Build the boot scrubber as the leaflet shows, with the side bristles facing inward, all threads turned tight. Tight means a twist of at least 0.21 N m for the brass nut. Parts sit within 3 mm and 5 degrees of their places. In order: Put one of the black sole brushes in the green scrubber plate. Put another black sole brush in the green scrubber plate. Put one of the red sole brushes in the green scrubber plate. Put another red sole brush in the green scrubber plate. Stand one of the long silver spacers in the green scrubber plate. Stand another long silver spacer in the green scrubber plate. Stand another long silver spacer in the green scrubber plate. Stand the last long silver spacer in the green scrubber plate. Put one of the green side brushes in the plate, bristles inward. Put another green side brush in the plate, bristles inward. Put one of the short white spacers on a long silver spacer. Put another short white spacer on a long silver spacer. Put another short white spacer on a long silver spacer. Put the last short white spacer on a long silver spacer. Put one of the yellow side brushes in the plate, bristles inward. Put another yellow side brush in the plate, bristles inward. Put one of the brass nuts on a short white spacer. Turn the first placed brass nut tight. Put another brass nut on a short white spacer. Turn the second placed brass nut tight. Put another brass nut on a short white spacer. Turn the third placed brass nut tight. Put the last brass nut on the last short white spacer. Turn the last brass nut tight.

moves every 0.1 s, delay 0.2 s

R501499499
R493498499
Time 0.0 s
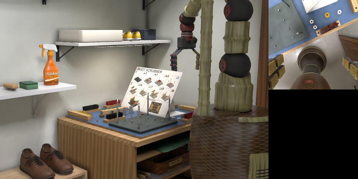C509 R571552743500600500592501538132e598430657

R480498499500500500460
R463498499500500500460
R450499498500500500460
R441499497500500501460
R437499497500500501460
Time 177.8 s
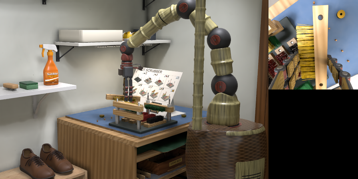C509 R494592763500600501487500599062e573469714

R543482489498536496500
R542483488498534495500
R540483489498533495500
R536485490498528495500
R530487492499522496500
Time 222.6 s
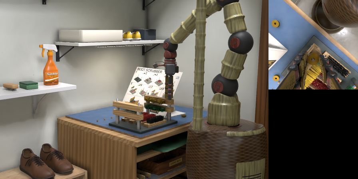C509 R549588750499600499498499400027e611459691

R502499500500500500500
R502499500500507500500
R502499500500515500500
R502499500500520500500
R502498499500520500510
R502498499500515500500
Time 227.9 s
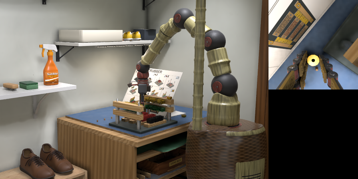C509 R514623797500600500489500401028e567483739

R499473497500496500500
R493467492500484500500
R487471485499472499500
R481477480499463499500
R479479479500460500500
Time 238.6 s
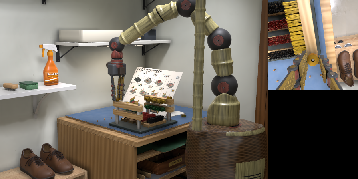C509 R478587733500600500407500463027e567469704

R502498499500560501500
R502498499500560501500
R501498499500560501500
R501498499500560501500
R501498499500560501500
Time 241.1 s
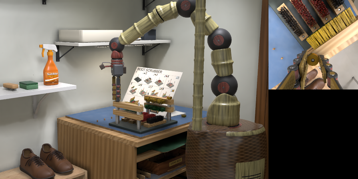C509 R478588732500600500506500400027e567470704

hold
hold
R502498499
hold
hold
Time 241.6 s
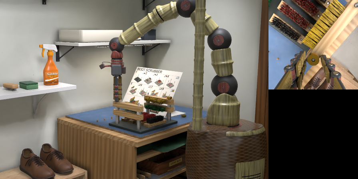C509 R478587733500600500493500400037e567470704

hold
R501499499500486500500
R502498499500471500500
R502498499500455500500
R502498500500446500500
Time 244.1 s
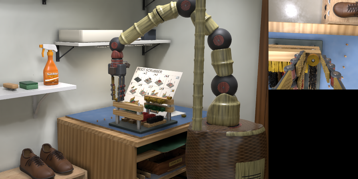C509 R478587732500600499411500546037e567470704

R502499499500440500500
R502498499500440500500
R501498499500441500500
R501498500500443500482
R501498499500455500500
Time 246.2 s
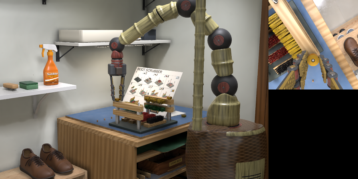C509 R478587733500600500400500503028e567470704

R501498500500560501500
R501498500500560501500
R501498500500560501500
R501498499500560501500
R501498499501560501500
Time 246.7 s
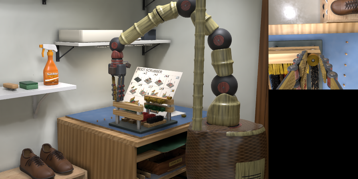C509 R478588733500600499444500583028e567470705

R501498499501560500500
R502498499500560501500
R502498499500560501500
R502498499500560501500
R502498499500560501500
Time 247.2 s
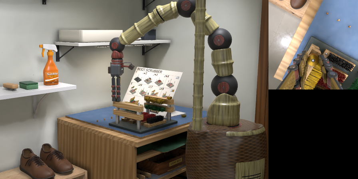C509 R478588733499600500543500590027e567469704

R501498499500560501500
R501498499500560501500
R501498499500560501500
R501498499500560501500
R501498499500560502500
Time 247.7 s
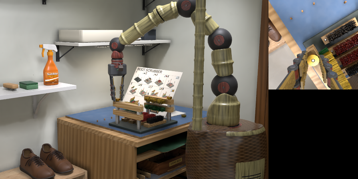C509 R478588733500600501600500509027e567470704

R501498499500560502500
R501498499500560502500
R501498499500560501500
R501498499501561501500
R500498499501558501510
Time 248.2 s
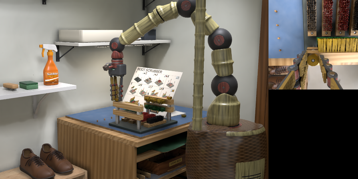C509 R478588733500600500558500418027e567470704

R500498499500545501500
R500498499500530501500
R500498499500515501500
hold
R501498500
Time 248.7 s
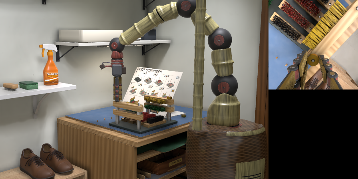C509 R478588732500600500493500400030e567470704

hold
hold
hold
hold
R502499499501486500500
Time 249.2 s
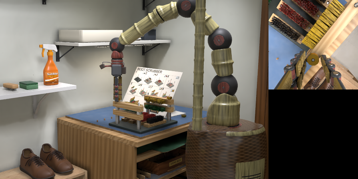C509 R478588733500600500493500400038e567470704

R502499499501471500500
R502498499500455499500
R501497500500446499500
R501498500500441500500
R501499500500440500500
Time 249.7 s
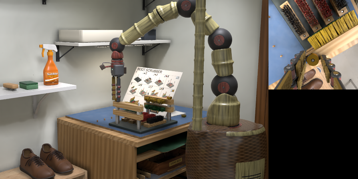C509 R478588732500600501546500411038e567470704

R502498499500440499500
R502498499500441499500
R502498500500441500500
R502498500500440500500
R502498500500440500500
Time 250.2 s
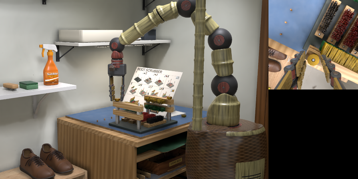C509 R478588732500600500600500494038e567470704

R501498499500440499500
R501499500500440499500
R501498500500440500500
R501498500500440500500
R502498499500440500500
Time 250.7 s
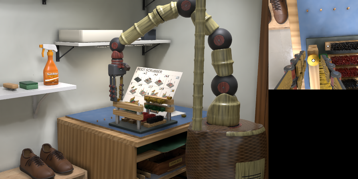C509 R478588733499600500555500583038e567470704

R501498499500440500500
R501499499500440500500
R501498500501440500500
R502498499501440499500
R502498499500441499500
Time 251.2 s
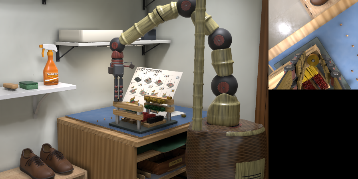C509 R478588733499600500455500590038e567470704

R501498499500441500500
R501499500500440500500
R501498499500440500500
R502498499500440500500
R501498499500440500500
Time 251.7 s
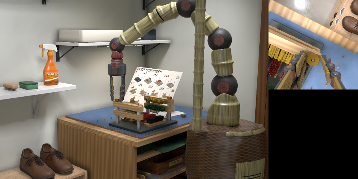C509 R478588732500600500400500497038e567470704

R502499500500440500500
R501498500500443500482
R501498500500455500500
R501498499501470500500
R502499499501485500500
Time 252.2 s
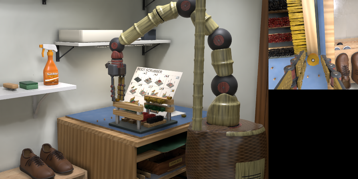C509 R477588733500600500438500422037e567470704

R502498499500495500500
hold
hold
hold
R502498499500500500490
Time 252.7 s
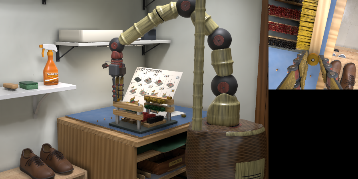C509 R477588733500600500449500414027e567470704

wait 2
R502498499500515500500
R502498499500532500500
R502498499500549501500
R502498499500558501500
R502498499500564501500
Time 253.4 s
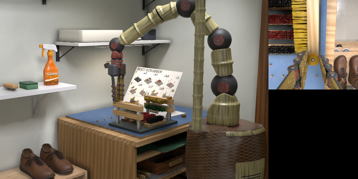C509 R478588733500600500421500439027e567470704

R502498499499565501500
R501498499499565501500
R501498499500565501500
R501498499500566501500
R501498499500566501500
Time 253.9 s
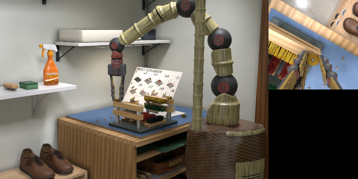C509 R478588733500600500410500543027e567470704

R501498499500565502500
R501498499500565502500
R500498499500565502500
R500498499500565501500
R500498499501564501500
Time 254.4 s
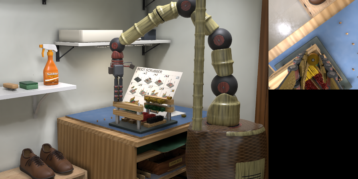C509 R478588733500600500501500600027e567470704

R500498499501565501500
R500498499501565501500
R500498500500565501500
R500498500500564501500
R500498500500564501500
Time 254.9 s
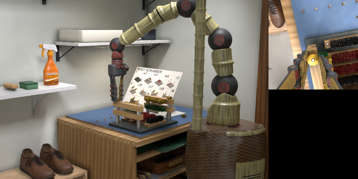C509 R478588732500600500591500542027e567470704

R501498500501565501500
R501498500501565501500
R501498500501564502500
R501498500501564502500
R501498500501565501500
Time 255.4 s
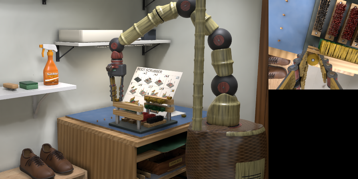C509 R478588732501600500578500437027e567470704

R502498500501562501510
R502498500501549501500
R502498500500532501500
R502498500500516500500
hold
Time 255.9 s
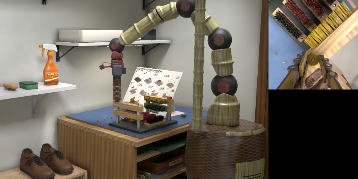C509 R478588733500600500498500400033e567470704

hold
hold
hold
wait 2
R502498499500486500500
R502498499500471500500
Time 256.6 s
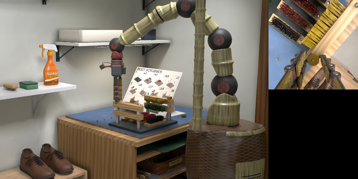C509 R478588733500600500493500400037e567470704

R501498499500455500500
R501498500500446500500
R501498500500441500500
R502498500500441500500
R502498499500440500500
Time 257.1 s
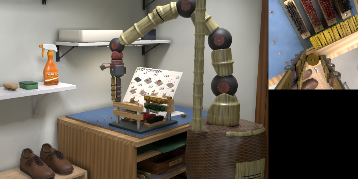C509 R478588733500600500555500417037e567470704

R502498499500440500500
R502498499500440500500
R502498500501440499500
R501498500501440499500
R501498500500440499500
